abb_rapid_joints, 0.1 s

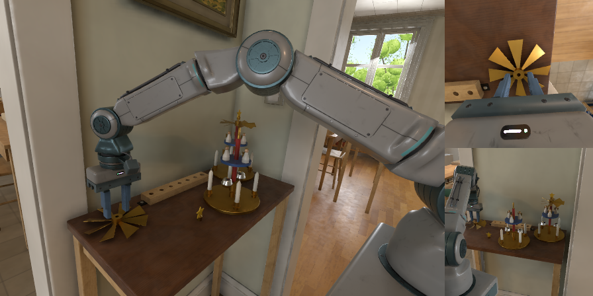R joints -24 59 13 63 -13 59 28, 630 338 42, 0 0 -100, -17 99 0, 36. Torso joints 537. Base. Camera 103 500 369, 69 -67 -27, -67 -73 9
MoveAbsJ [-24.0,59.0,13.3,62.9,-13.3,59.4,28.1], vmax, fine, tool0;
g_MoveTo 35.9;
Set_torso [536.6];
Set_base [0.0,0.0,0.0];

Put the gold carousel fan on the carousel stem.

MoveAbsJ [-24.0,59.2,13.3,62.9,-13.3,59.2,28.1], vmax, fine, tool0;
